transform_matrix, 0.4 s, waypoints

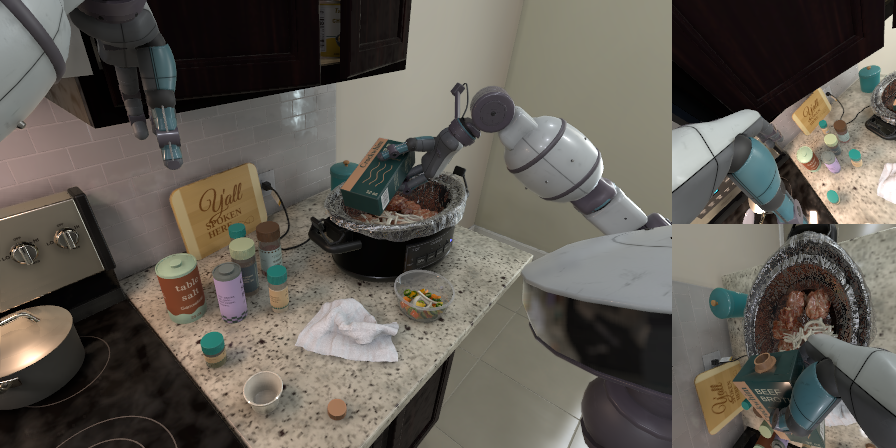R 773 -258 282, 48 85 -21, 16 -33 -93, 51, tips 21 22 153, 29 93 155, 6 94 155. L 657 224 467, 0 0 -100, -100 0 0, 119, tips 21 14 152, 30 -130 154, 6 -130 154. Camera 136 278 620, 73 -45 -51, -52 -85 0
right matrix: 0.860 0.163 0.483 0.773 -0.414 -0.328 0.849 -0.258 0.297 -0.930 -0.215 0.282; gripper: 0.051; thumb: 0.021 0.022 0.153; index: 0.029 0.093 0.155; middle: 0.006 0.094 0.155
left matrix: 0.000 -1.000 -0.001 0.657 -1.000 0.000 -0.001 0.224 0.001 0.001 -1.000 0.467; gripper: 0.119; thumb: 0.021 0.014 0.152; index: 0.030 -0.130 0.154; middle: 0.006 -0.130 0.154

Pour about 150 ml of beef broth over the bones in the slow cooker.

right matrix: 0.865 0.133 0.484 0.772 -0.440 -0.264 0.858 -0.256 0.242 -0.955 -0.170 0.277; gripper: 0.036; thumb: 0.026 0.049 0.147; index: 0.030 0.075 0.150; middle: 0.006 0.082 0.151
left matrix: 0.001 -1.000 0.000 0.657 -1.000 -0.001 -0.001 0.224 0.001 0.000 -1.000 0.467
